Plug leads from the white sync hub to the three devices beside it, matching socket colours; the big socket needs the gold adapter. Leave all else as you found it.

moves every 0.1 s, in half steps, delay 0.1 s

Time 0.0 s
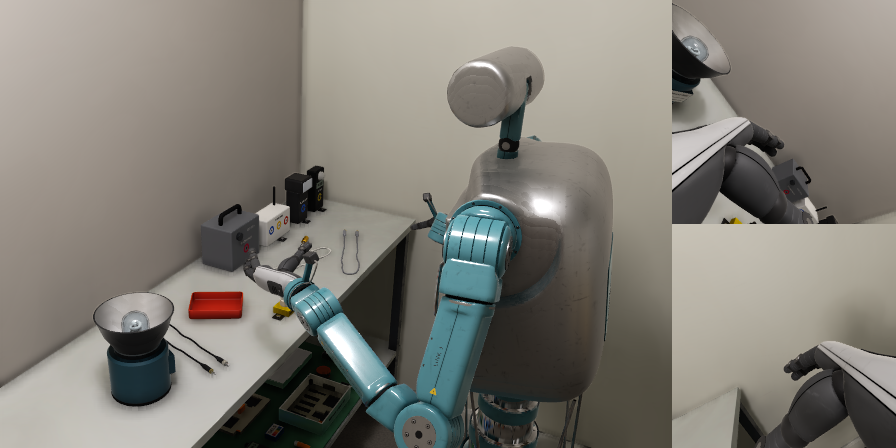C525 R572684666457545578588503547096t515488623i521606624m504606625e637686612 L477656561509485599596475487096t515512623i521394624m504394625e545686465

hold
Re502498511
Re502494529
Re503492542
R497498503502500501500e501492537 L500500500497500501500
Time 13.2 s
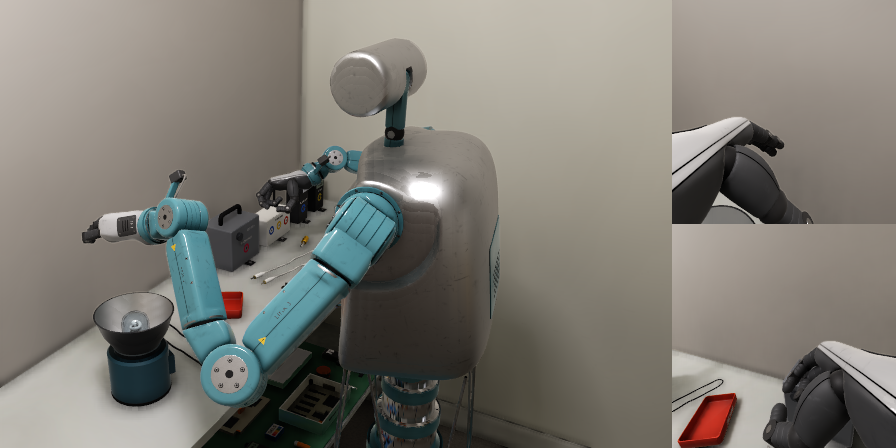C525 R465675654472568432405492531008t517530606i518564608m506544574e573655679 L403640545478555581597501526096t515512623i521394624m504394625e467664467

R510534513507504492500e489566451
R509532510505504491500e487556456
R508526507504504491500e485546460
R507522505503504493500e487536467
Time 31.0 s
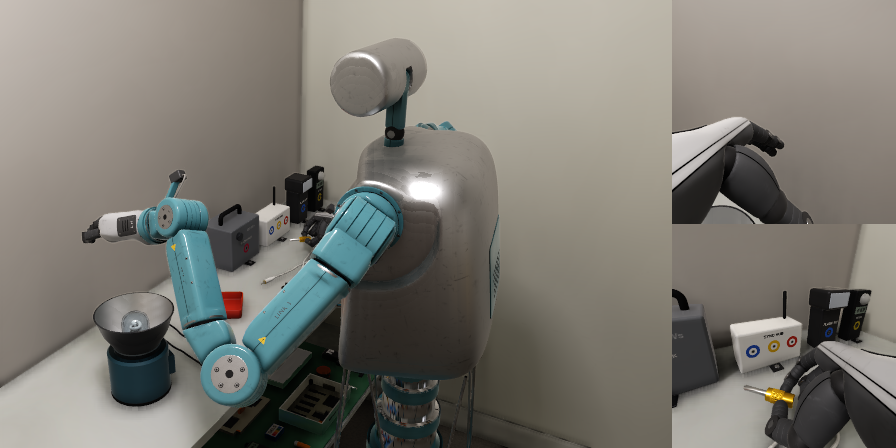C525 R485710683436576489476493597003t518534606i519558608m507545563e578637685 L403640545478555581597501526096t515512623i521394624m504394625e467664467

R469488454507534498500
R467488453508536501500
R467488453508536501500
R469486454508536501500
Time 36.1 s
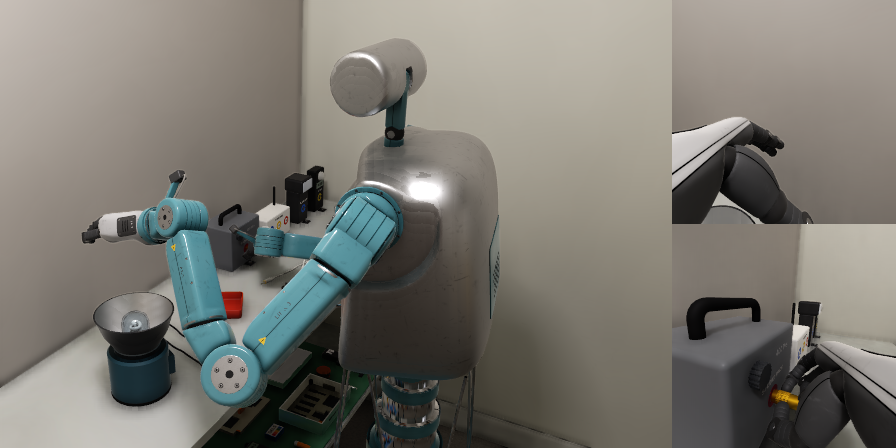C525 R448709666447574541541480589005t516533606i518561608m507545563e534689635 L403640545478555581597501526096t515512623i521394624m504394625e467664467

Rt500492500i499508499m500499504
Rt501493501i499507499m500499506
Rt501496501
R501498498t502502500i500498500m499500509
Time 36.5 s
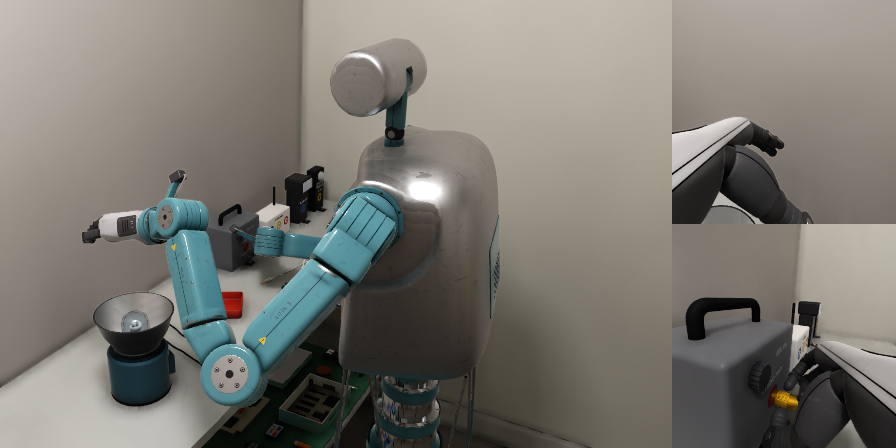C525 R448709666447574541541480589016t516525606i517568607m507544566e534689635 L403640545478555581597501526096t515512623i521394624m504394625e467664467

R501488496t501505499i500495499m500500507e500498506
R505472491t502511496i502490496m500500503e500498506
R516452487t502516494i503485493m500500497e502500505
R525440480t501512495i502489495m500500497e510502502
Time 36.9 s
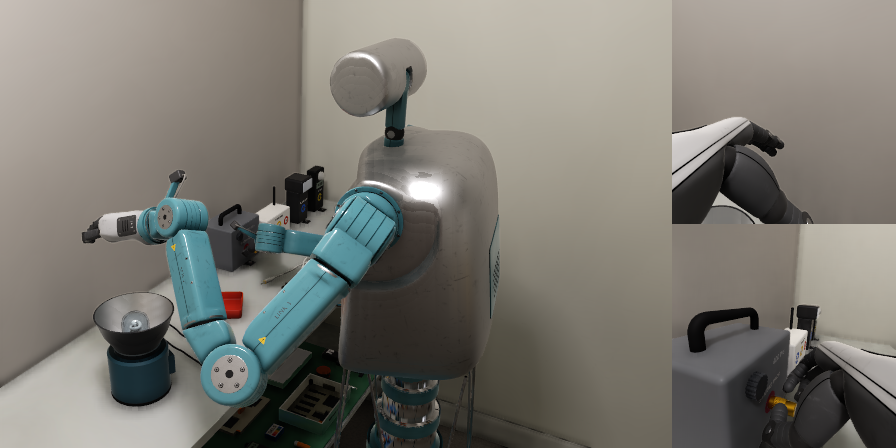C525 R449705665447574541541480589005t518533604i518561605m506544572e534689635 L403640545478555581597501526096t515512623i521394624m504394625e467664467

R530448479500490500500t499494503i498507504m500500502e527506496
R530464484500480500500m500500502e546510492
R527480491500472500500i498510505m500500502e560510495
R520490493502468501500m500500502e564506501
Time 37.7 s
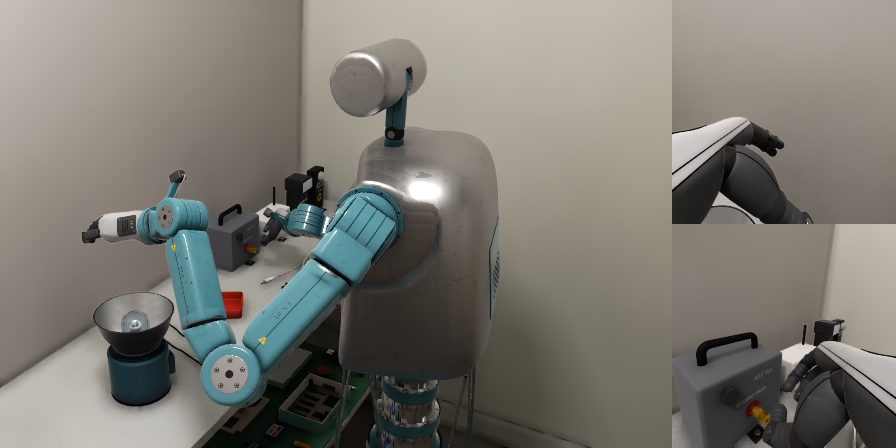C525 R458695660436574520507480598010t517529606i517565608m506543574e553690639 L403640545478555581597501526096t515512623i521394624m504394625e467664467

R510500495500476500500
R508500497500484500500
R503500497500492500500
hold
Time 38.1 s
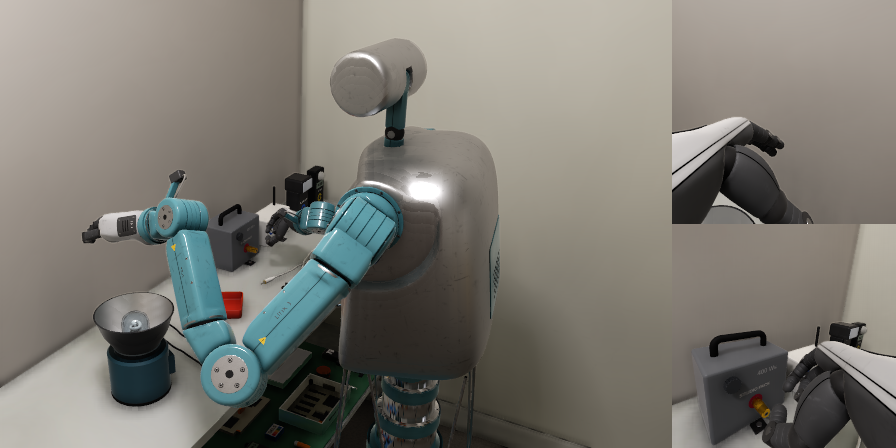C525 R460695658434574510492479597010t517529606i517565608m506543574e562687646 L403640545478555581597501526096t515512623i521394624m504394625e467664467

hold
hold
R499500502499500502500
R496496505500500504500
R493488508503500510500
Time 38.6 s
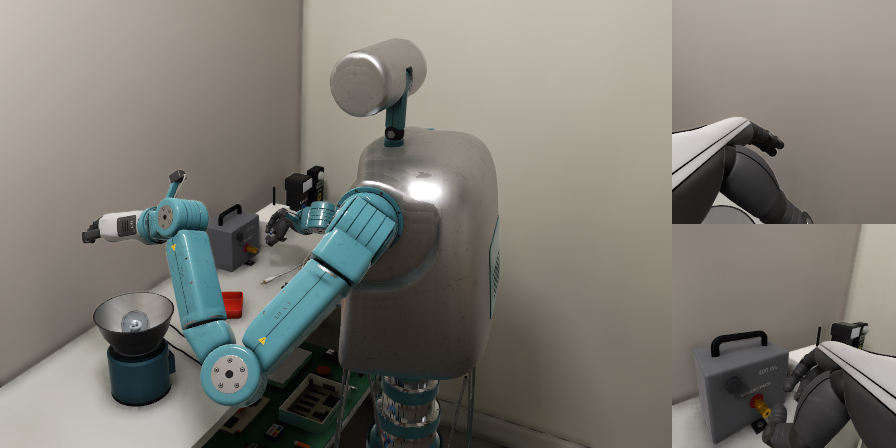C525 R460695658433574510492479598010t517529606i517565608m506543574e562686646 L403640545478555581597501526096t515512623i521394624m504394625e467664467

R487476512506500517500
R481466516510498523500e506498500
R478456519512496530500e510498497
R476448518514492536500e511498498
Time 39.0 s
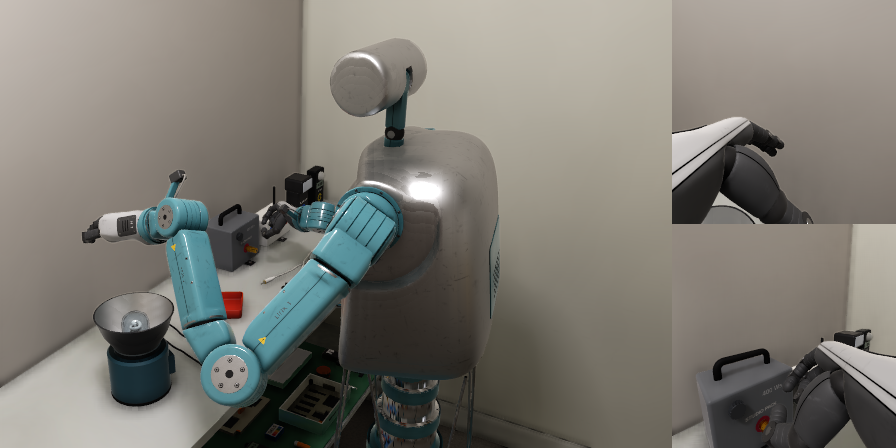C525 R456688661424563513494474596010t517529606i517565608m506543574e563686647 L403640545478555581597501526096t515512623i521394624m504394625e467664467

R476440517515488538500e513498501
R476434512519484540500e513498501
R480432503521478540500e515496499
R482434491522472538500e517496500
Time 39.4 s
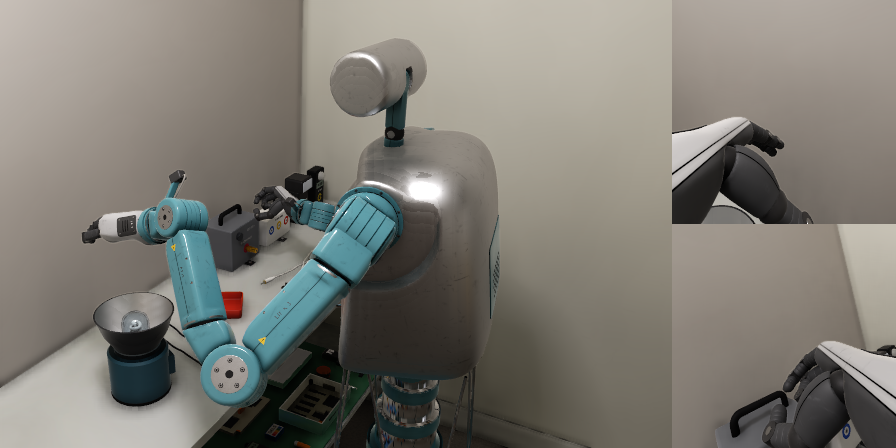C525 R451674664408538510494461592010t517529606i517565608m506543574e565685647 L403640545478555581597500526096t515512623i521394624m504394625e467664467

R486440480523466535500e517496500
R491452469523460528500e518496498
R494470459522456519500e518496498
R498490450522452509500e518494498
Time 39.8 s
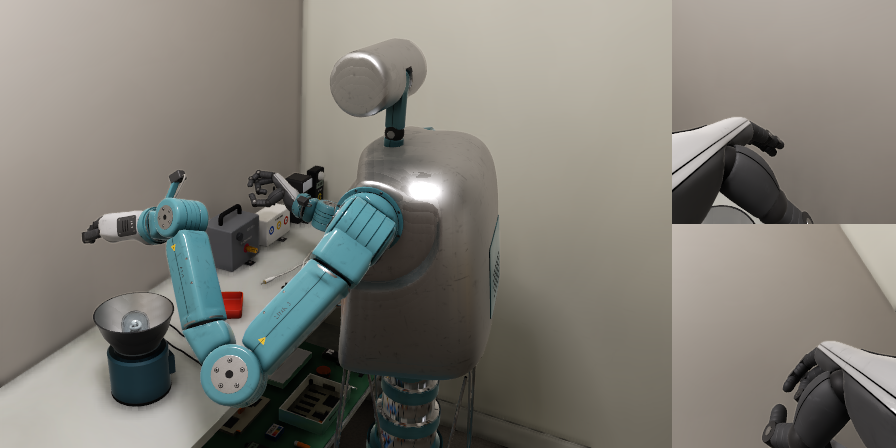C525 R448662658402516489482444581010t517529606i517565608m506543574e569684647 L403640545478555581597501526096t515512623i521394624m504394625e467664467

R504510446522450500500e518494498
R510534446518450488500e518494498
R517554451516450476500e518496498
R525570458513454466500e517494500
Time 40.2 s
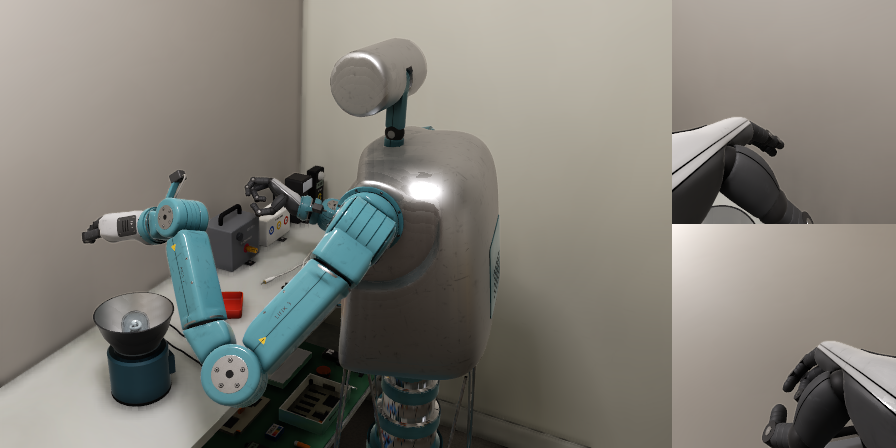C525 R450666646412523458454435561010t517529606i517565608m506543574e573683647 L403640545478555581597501526096t515512623i521394624m504394625e467664467

R533582470510460459500e517494500
R541592482507466454500e516492502
R547594490506472451500e516492504
R552590499505478448500e514492503
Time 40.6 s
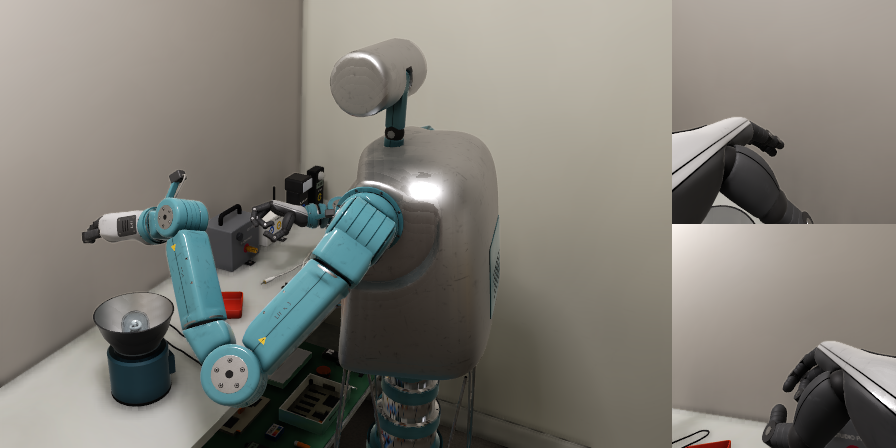C525 R459685640438550439422451539010t517529606i517565608m506543574e576682647 L403640545478555581597501526096t515512623i521394624m504394625e467664467

R555584507502484449500e512494502
R555574513501490453500e510494502
R553564514501494458500e509494504
R546550514501496464500e507496503
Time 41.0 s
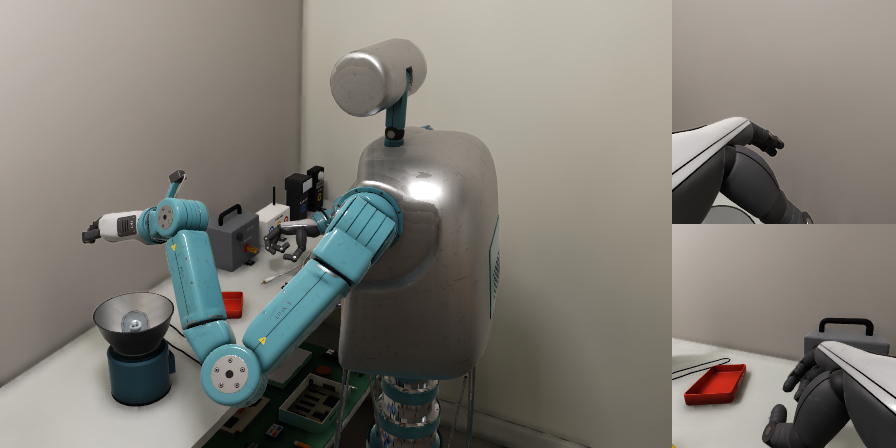C525 R471703642465568436407481530010t517529606i517565608m506543574e579681647 L403640545478555581597501526096t515512623i521394624m504394625e467664467

R538538513501498470500e506498502
R528526511500500478500e504498501
R517516507501500487500e502498501
hold
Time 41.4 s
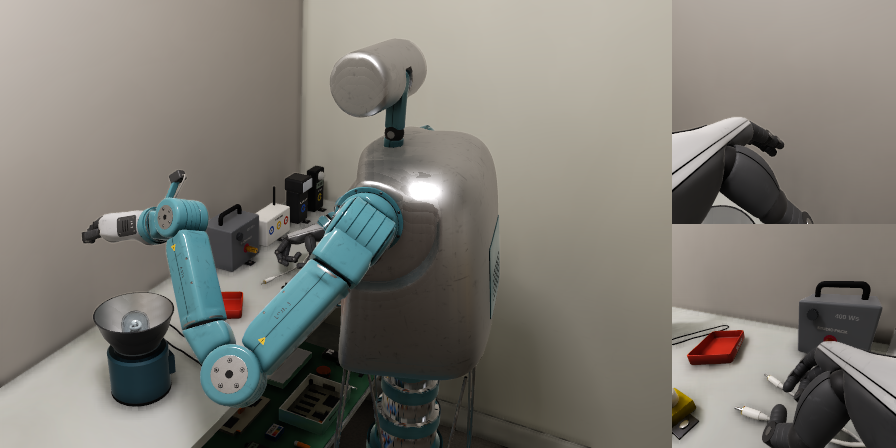C525 R479711644480574436404499529010t517529606i517565608m506543574e581680647 L403640545478555581597501526096t515512623i521394624m504394625e467664467

hold
hold
R497506490
R494514483
R489522472
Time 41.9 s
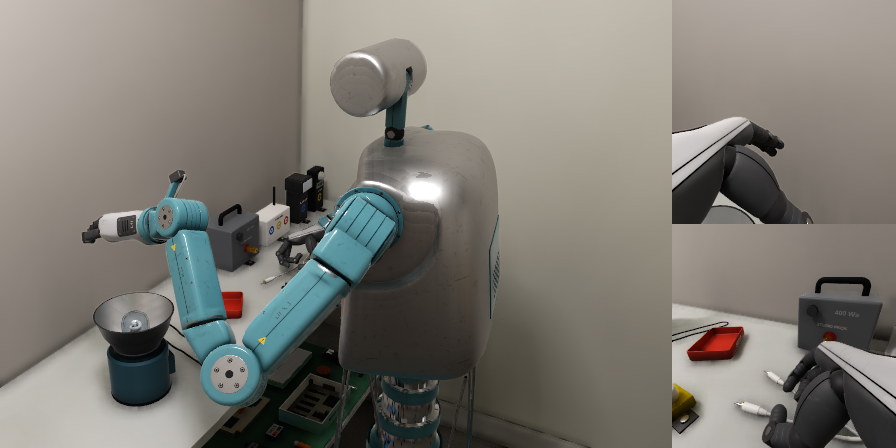C525 R479712644481574436404500529010t517529606i517565608m506543574e581680647 L403640545478555581597501526096t515512623i521394624m504394625e467664467

R488526470501498498500
R492524477
R494520487
R498518493
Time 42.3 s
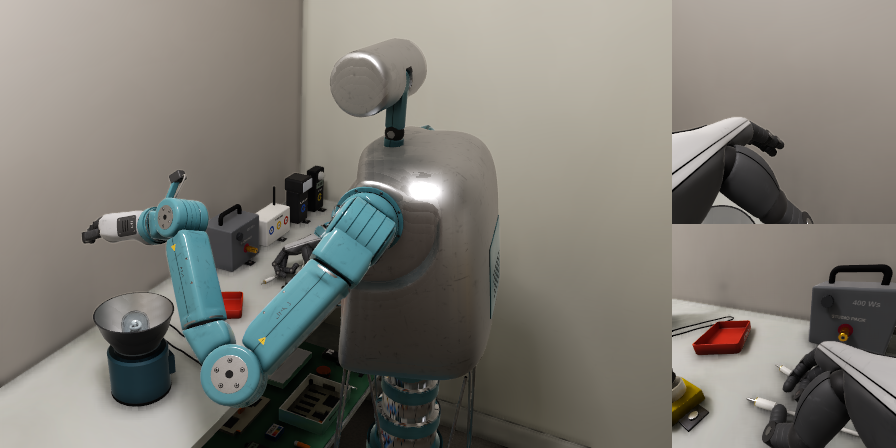C525 R477717638482575436404500528010t517529606i517565608m506543574e579682644 L403640545478555581597501526096t515512623i521394624m504394625e467664467

R500514496
R501510498
hold
hold
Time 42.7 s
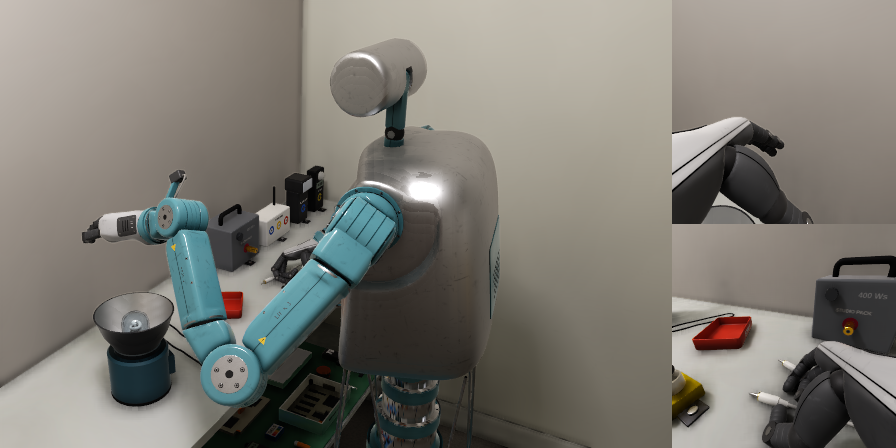C525 R477719637481574436404500528010t517529606i518565608m506543574e579683643 L403640545478555581597501526096t515512623i521394624m504394625e467664467

Rt500505500i500495500
hold
hold
Ri501495500
hold
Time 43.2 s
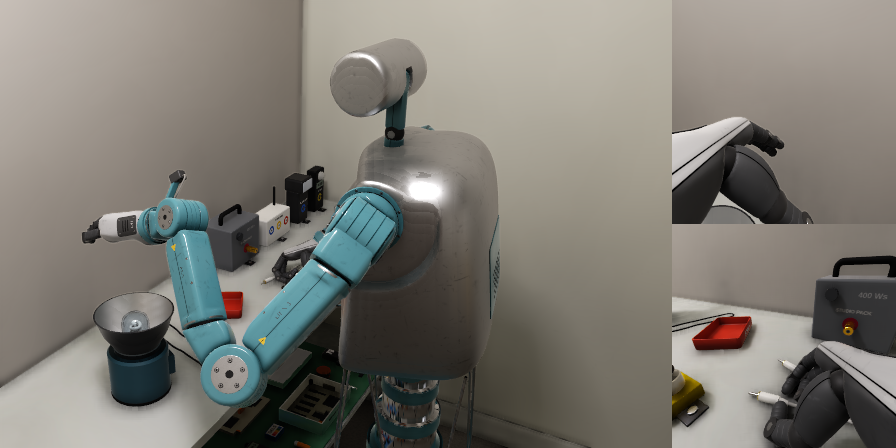C525 R477719637481575436404500528004t518533606i518561607m506543574e579683643 L403640545478555581597501526096t515512623i521394624m504394625e467664467

Rt500501500i501496500
Rt499502500i500496500
Rt499503500i500496500
Ri500496500
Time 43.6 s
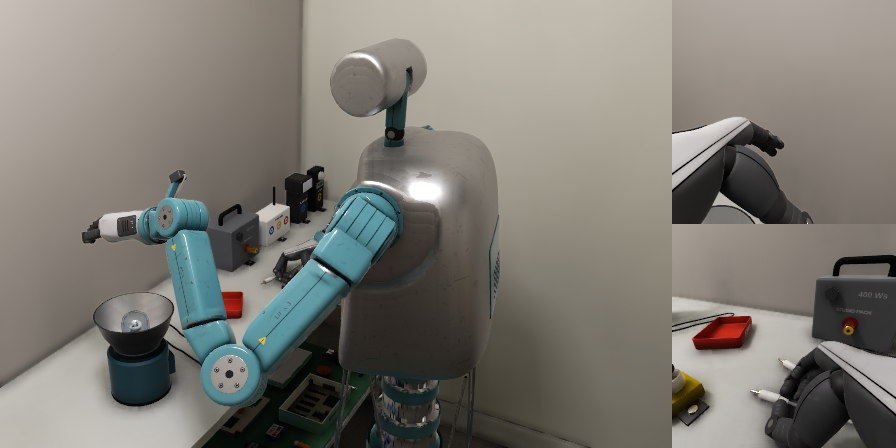C525 R477719637482575436404500528000t518535606i519556607m506543574e579683643 L403640545478555581597501526096t515512623i521394624m504394625e467664467

Rt500503498i501497498
Rt501510494i502490494m500500497
Rt502517490i504484490
Rt502519489i504483489m500500497
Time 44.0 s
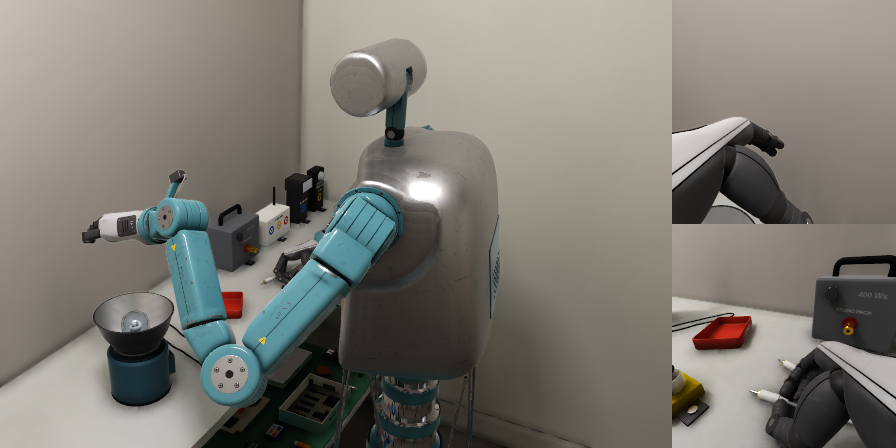C525 R477719637482575436404500528000t518535606i519555608m507543573e579683643 L403640545478555581597501526096t515512623i521394624m504394625e467664467

Rm500500497
Ri504483488m500500497
Rm500500497
Rm500500497
R500498500
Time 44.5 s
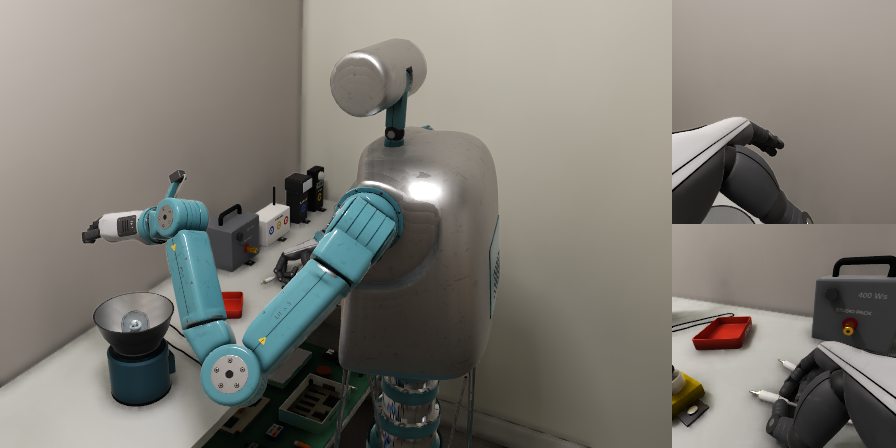C525 R477719637481575436404500528000t518535607i519555608m507544568e579683643 L403640545478555581597501526096t515512623i521394624m504394625e467664467

R500486500m500500497
R501468503t502517489i503484489m500500497
R502452505t502513492i503488492
R503440510t501509495i502492495m500501497
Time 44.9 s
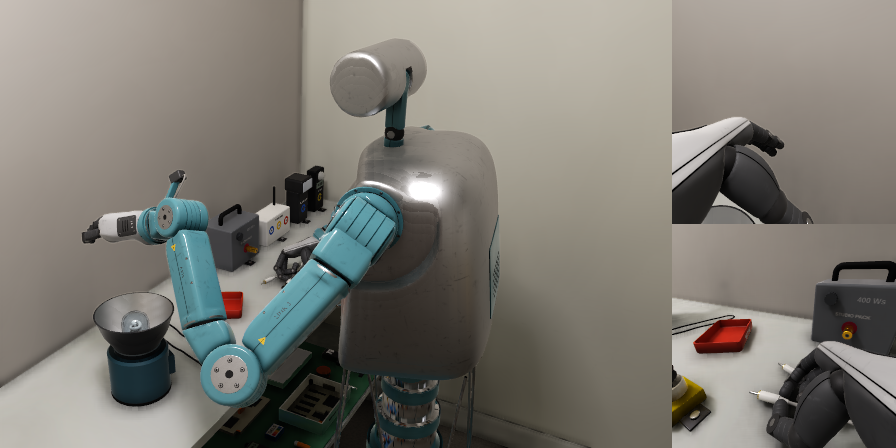C525 R477716637482575436404500528000t517535607i519555608m507544565e579682644 L403640545478555581597501526096t515512623i521394624m504394625e467664467

R505432519
R508442529500510500500m500501499
R509464531500524500500
R510484536500532500500
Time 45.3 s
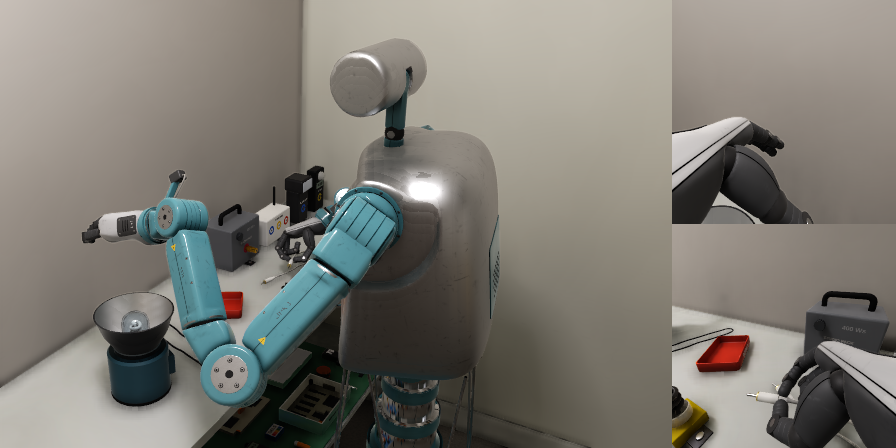C525 R478703641480575437405500531000t517535607i520555608m507545562e580679649 L403640545478555581597501526096t515512623i521394624m504394625e467664467

R512494541500536500500e519508458
R512498546500538500500
R513500548500538500500
R513502548500538500500
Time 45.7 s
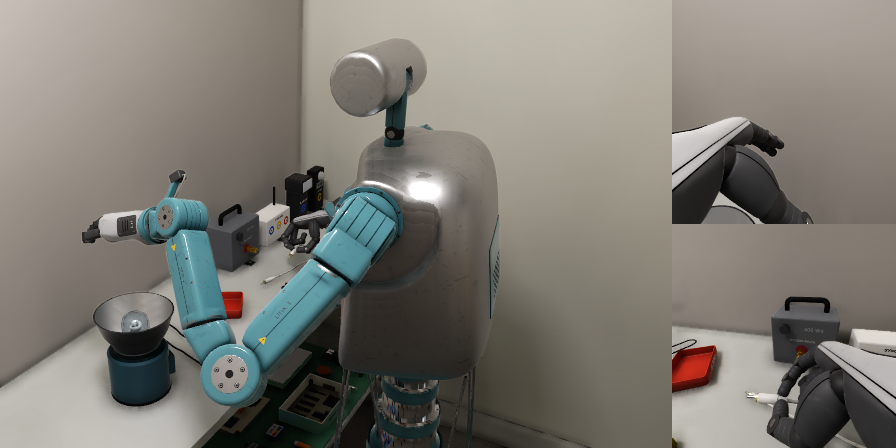C525 R480701650465575444416500554000t517535607i521555608m507545562e584681641 L403640545478555581597501526096t515512623i521394624m504394625e467664467

R513502548500538500500
R512500547500538500500
R512500547500538500500
R512502546501538498500
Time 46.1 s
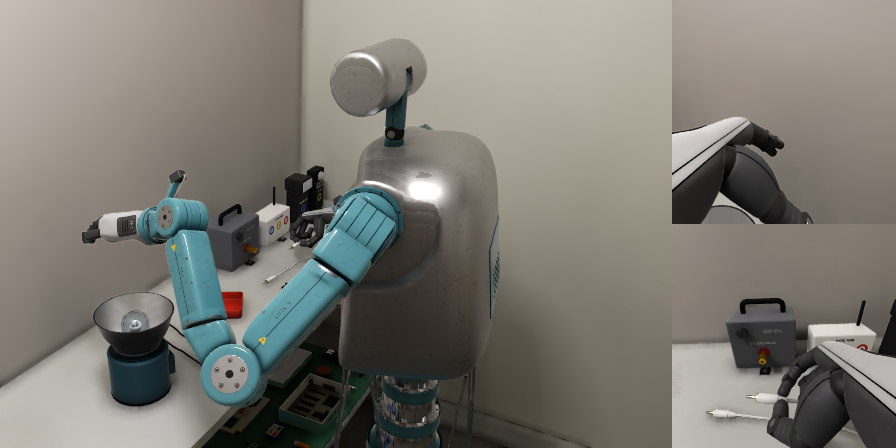C525 R482701661450575455434501575000t517535607i521555608m507545562e585683633 L403640545478555581597501526096t515512623i521394624m504394625e467664467

R512502546501538498500e492508476
R512502546500536500500e496504488
R512502547502536501500t503509495e495504492
R512500547503538499500e487506489
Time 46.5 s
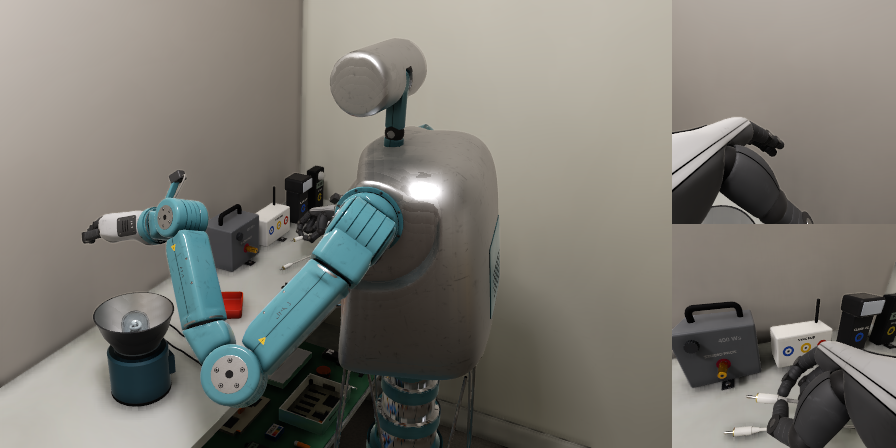C525 R484701672441575470457501590000t517535607i521555608m507545562e584685627 L403640545478555581597501526096t515512623i521394624m504394625e467664467

R510500547501538498500e482508491
R510500547500538500500e479510494
R510502547500538500500e477512498
R510502547501538498500e474512501
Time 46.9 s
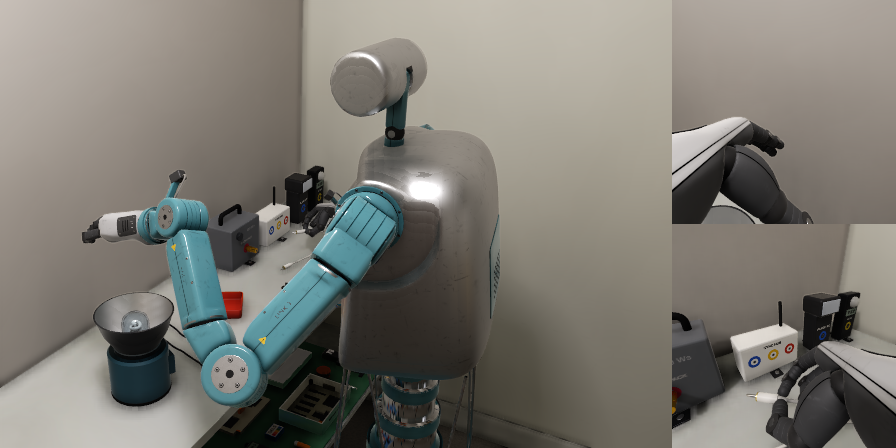C525 R486701683435575488483501599000t518535607i521555608m507545562e580686625 L403640545478555581597501526096t515512623i521394624m504394625e467664467

R510500547501538498500e471510504
R510500547501538498500e471510508
R510502547500536500500e470510512
R508502546500536500500e467510517
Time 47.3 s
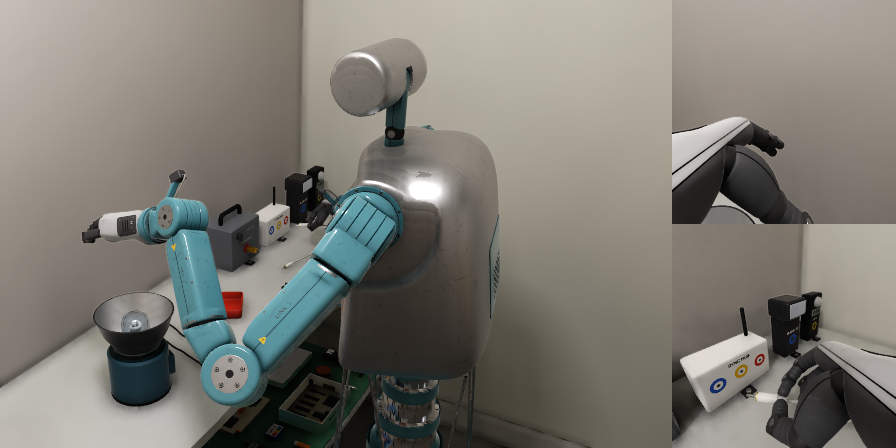C525 R488702693435575507511501599000t518535607i521555608m507545562e574688626 L403640545478555581597501526096t515512623i521394624m504394625e467664467

R505502543501538498500e466508521
R503504537501534498500e467504524
R498508532500528500500e475500527
R488514530500518500500e476500527
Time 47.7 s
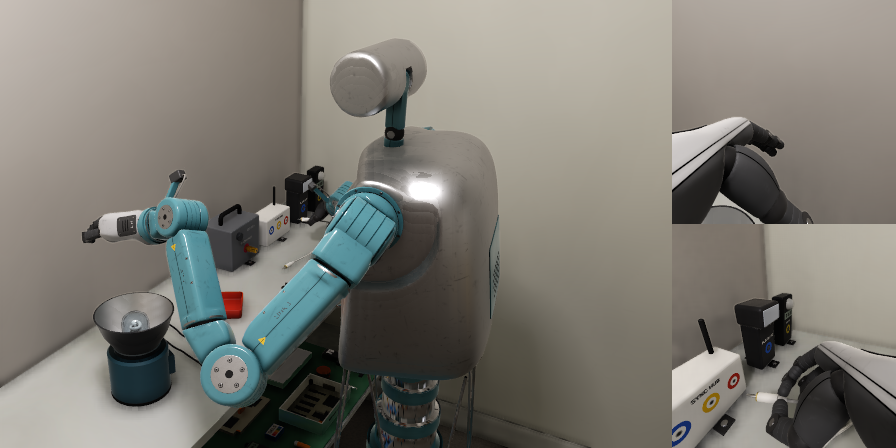C525 R489702703439576523536501593000t518535607i521555608m507545562e568690630 L403640545478555581597501526096t515512623i521394624m504394625e467664467

R476524529501508498500e474500522
R473530526e475502516
R474528518e477502510
R481518510e483502504
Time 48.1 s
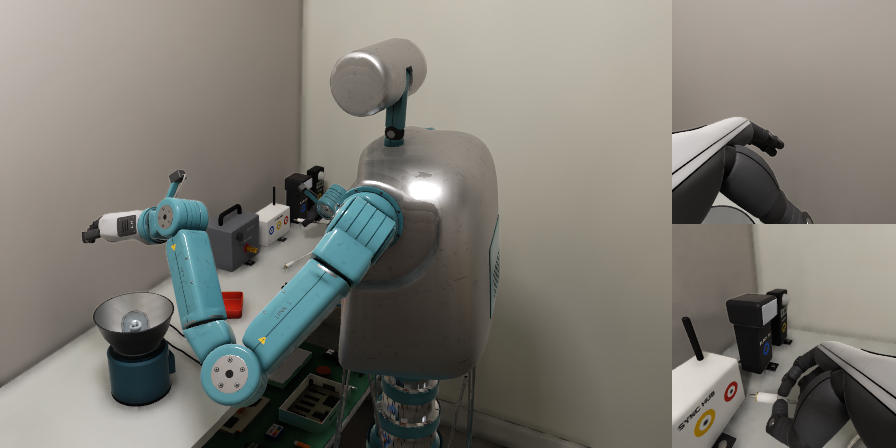C525 R485707709441576529544500590000t518535607i521555608m507545562e562690635 L403640545478555581597501526096t515512623i521394624m504394625e467664467

R490508505e493500502
hold
hold
hold
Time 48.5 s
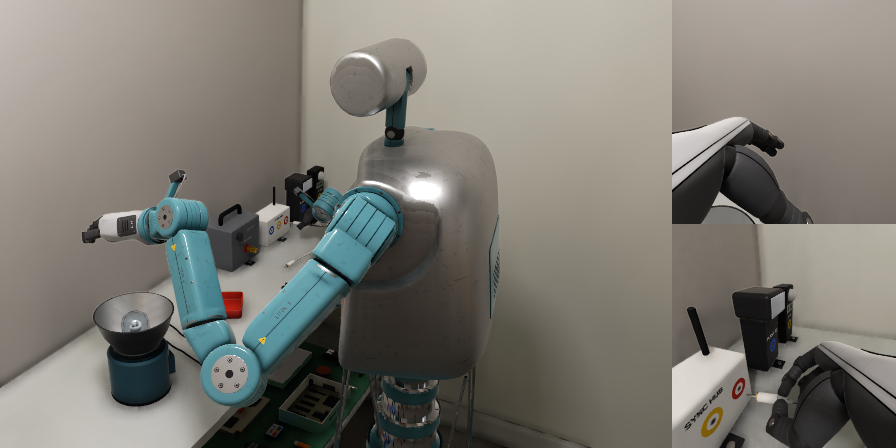C525 R482709711441576529544500590000t518535607i521555608m507545562e560690636 L403640545478555581597501526096t515512623i521394624m504394625e467664467

hold
hold
hold
hold
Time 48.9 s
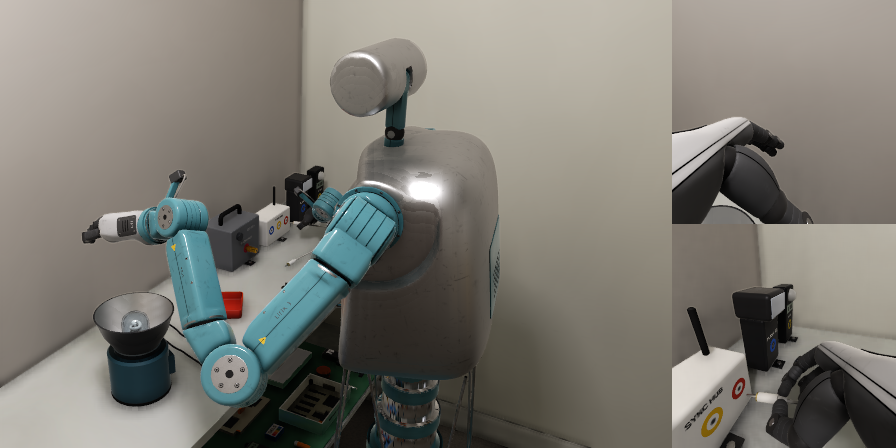C525 R482709711441576529544500590000t518535607i521555608m507545562e560690636 L403640545478555581597501526096t515512623i521394624m504394625e467664467

Rt503509495i500491494
hold
R498500499499502502500
R498500499501506503500i501492495
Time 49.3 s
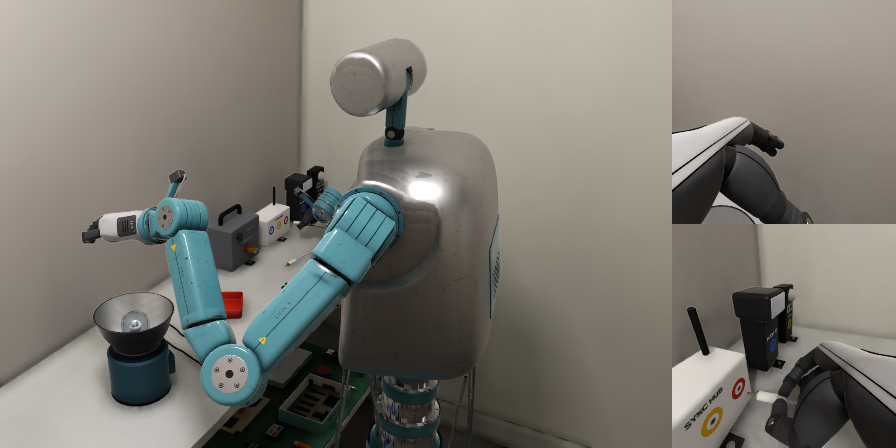C525 R482709711441576529544500590000t519535607i519555608m507545562e560690636 L403640545478555581597501526096t515512623i521394624m504394625e467664467

R497500501502512501500
R496500500500516500500e480502501
R494500500500516500500t499508496i502492495
R497502501500512500500e490498509
